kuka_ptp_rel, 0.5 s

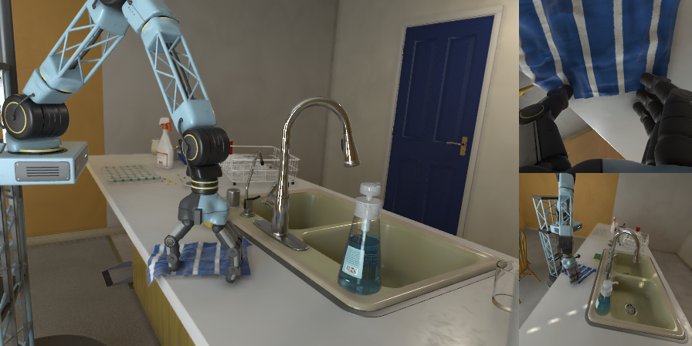R joints 41 42 -12 104 15 35 -38, 490 -509 938, 1 -1 -100, 92 -40 1, 113, tips 0 -70 176, 30 67 178, 0 67 178, -30 67 178. Torso joints 586. Camera 341 -1307 1332, 32 93 -21, 95 -31 5

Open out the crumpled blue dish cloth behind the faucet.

PTP_REL {A1 1.91, A2 -0.38, A3 3.02, A4 0.83, A5 -3.37, A6 -0.87, A7 -8.41}
GRIP(112.7)
